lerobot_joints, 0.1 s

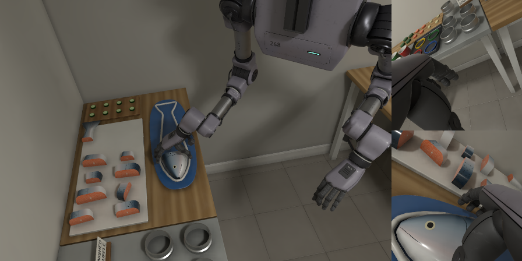R joints -22 4 103 -27 -61 67, 316 -364 54, 0 5 -100, 58 -81 -4, 96, tips 15 -23 117, 27 116 118, 5 117 119, -17 117 116, -42 111 97. L joints -45 5 139 19 -60 -26, 219 235 149, 0 0 -100, -90 44 0, 96, tips 15 12 123, 26 -105 124, 5 -106 125, -16 -106 122, -40 -102 103. Torso joints 710. Base. Camera 937 286 1027, -56 -47 -68, -58 81 -8
{"right_j1.pos": -22.3, "right_j2.pos": 4.0, "right_j3.pos": 102.5, "right_j4.pos": -27.3, "right_j5.pos": -61.4, "right_j6.pos": 66.5, "right_grip.pos": 100, "right_thumb_x.pos": 14.9, "right_thumb_y.pos": -22.6, "right_thumb_z.pos": 117.4, "right_index_x.pos": 27.1, "right_index_y.pos": 116.1, "right_index_z.pos": 118.3, "right_middle_x.pos": 5.0, "right_middle_y.pos": 117.2, "right_middle_z.pos": 119.2, "right_ring_x.pos": -17.2, "right_ring_y.pos": 116.9, "right_ring_z.pos": 115.6, "right_little_x.pos": -41.8, "right_little_y.pos": 111.4, "right_little_z.pos": 96.6, "left_j1.pos": -45.4, "left_j2.pos": 4.8, "left_j3.pos": 139.4, "left_j4.pos": 18.6, "left_j5.pos": -59.9, "left_j6.pos": -25.8, "left_grip.pos": 100, "left_thumb_x.pos": 15.0, "left_thumb_y.pos": 12.0, "left_thumb_z.pos": 123.1, "left_index_x.pos": 25.9, "left_index_y.pos": -105.4, "left_index_z.pos": 124.4, "left_middle_x.pos": 5.0, "left_middle_y.pos": -106.2, "left_middle_z.pos": 125.3, "left_ring_x.pos": -16.1, "left_ring_y.pos": -106.3, "left_ring_z.pos": 121.7, "left_little_x.pos": -39.7, "left_little_y.pos": -102.0, "left_little_z.pos": 103.2, "t1.pos": 709.7, "forward.pos": 0.0, "left.pos": 0.0, "turn_left.pos": 0.0}

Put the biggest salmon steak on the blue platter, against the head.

{"right_j1.pos": -22.4, "right_j2.pos": 5.3, "right_j3.pos": 108.8, "right_j4.pos": -25.0, "right_j5.pos": -67.3, "right_j6.pos": 64.0, "right_grip.pos": 100, "right_thumb_x.pos": 14.9, "right_thumb_y.pos": -25.6, "right_thumb_z.pos": 116.4, "right_index_x.pos": 27.2, "right_index_y.pos": 118.1, "right_index_z.pos": 116.8, "right_middle_x.pos": 5.0, "right_middle_y.pos": 119.2, "right_middle_z.pos": 117.7, "right_ring_x.pos": -17.0, "right_ring_y.pos": 118.9, "right_ring_z.pos": 114.1, "right_little_x.pos": -42.3, "right_little_y.pos": 113.9, "right_little_z.pos": 94.6, "left_j1.pos": -45.4, "left_j2.pos": 4.7, "left_j3.pos": 139.4, "left_j4.pos": 18.6, "left_j5.pos": -59.9, "left_j6.pos": -25.8, "left_grip.pos": 100, "left_thumb_x.pos": 15.0, "left_thumb_y.pos": 11.9, "left_thumb_z.pos": 123.1, "left_index_x.pos": 25.9, "left_index_y.pos": -105.4, "left_index_z.pos": 124.4, "left_middle_x.pos": 5.0, "left_middle_y.pos": -106.2, "left_middle_z.pos": 125.3, "left_ring_x.pos": -16.1, "left_ring_y.pos": -106.3, "left_ring_z.pos": 121.7, "left_little_x.pos": -39.7, "left_little_y.pos": -102.0, "left_little_z.pos": 103.2, "t1.pos": 709.7, "forward.pos": 0.0, "left.pos": 0.0, "turn_left.pos": 0.0}
